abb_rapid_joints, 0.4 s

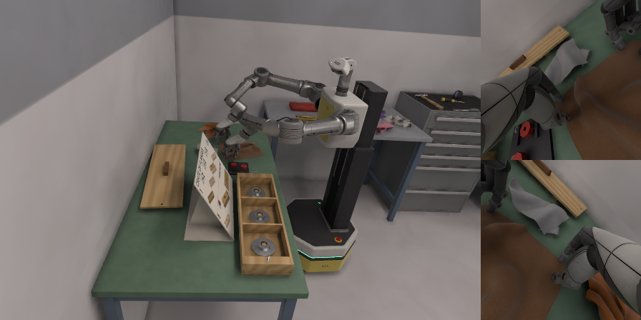R joints 90 47 -92 86 -112 48 -125, 703 -79 17, 0 0 -100, 96 27 0, 13, tips 15 30 134, 16 71 135, 7 47 81, -11 43 71. L joints 85 49 -84 97 -124 68 -100, 662 101 17, 0 0 -100, -100 -6 0, 13, tips 15 -29 134, 17 -71 136, 7 -47 81, -11 -43 71. Torso joints 609. Base. Camera 814 1566 866, -12 -85 -51, -99 10 7
T_ROB_R: MoveAbsJ [89.6,47.0,-91.8,86.1,-111.6,47.8,-124.8], vmax, fine, tool0;
T_ROB_R: g_MoveTo 13.0;
T_ROB_R: Set_thumb [15.1,29.8,134.3];
T_ROB_R: Set_index [16.1,71.4,135.4];
T_ROB_R: Set_middle [7.0,46.6,80.6];
T_ROB_R: Set_ring [-10.7,43.5,71.3];
T_ROB_L: MoveAbsJ [85.5,48.8,-83.8,97.4,-123.6,67.7,-100.3], vmax, fine, tool0;
T_ROB_L: g_MoveTo 13.1;
T_ROB_L: Set_thumb [15.1,-29.4,134.4];
T_ROB_L: Set_index [16.5,-70.8,135.6];
T_ROB_L: Set_middle [7.2,-46.7,80.7];
T_ROB_L: Set_ring [-10.9,-43.4,71.2];
Set_torso [608.9];
Set_base [0.0,0.0,0.0];

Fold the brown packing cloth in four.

T_ROB_R: MoveAbsJ [89.4,46.9,-91.9,86.0,-111.9,47.6,-124.7], vmax, fine, tool0;
T_ROB_R: g_MoveTo 4.1;
T_ROB_R: Set_thumb [16.4,36.5,134.5];
T_ROB_R: Set_index [17.1,65.4,135.5];
T_ROB_R: Set_middle [6.8,46.7,80.7];
T_ROB_R: Set_ring [-10.7,43.6,72.0];
T_ROB_L: MoveAbsJ [85.3,48.7,-83.9,97.2,-123.6,67.6,-100.4], vmax, fine, tool0;
T_ROB_L: g_MoveTo 3.1;
T_ROB_L: Set_thumb [16.5,-36.9,134.4];
T_ROB_L: Set_index [17.5,-63.8,135.6];
T_ROB_L: Set_middle [7.1,-46.7,80.7];
T_ROB_L: Set_ring [-10.8,-43.9,71.9];
